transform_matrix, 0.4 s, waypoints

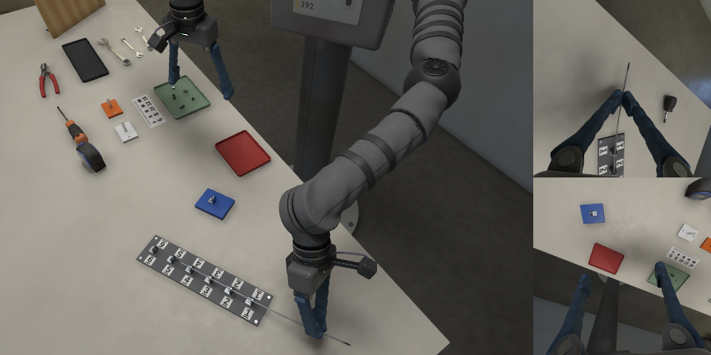R 456 -184 236, 0 0 -100, 0 -100 0, 124. L 811 217 60, 42 26 -87, 90 -23 37, 1. Camera 1027 207 777, -56 -23 -79, -37 93 0
right matrix: 1.000 -0.003 0.000 0.456 -0.003 -1.000 0.001 -0.184 0.000 -0.001 -1.000 0.236; gripper: 0.124
left matrix: 0.100 0.901 0.423 0.811 0.937 -0.228 0.264 0.217 0.334 0.370 -0.867 0.060; gripper: 0.001

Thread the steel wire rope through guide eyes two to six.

right matrix: 1.000 -0.003 0.000 0.455 -0.003 -1.000 0.001 -0.184 0.000 -0.001 -1.000 0.236
left matrix: 0.101 0.902 0.420 0.808 0.937 -0.228 0.264 0.186 0.334 0.367 -0.868 0.053; gripper: 0.000
